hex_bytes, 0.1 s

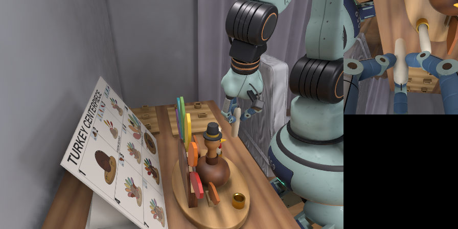R 158 301 541, 3 96 28, -92 -8 38, 14, tips 0 -15 146, 13 8 145, -13 7 145. Base. Camera 481, -3 47 88, 100 6 0

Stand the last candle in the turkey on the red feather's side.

90F7917E981A89C7FBFFF800800800800800800800800800800800800
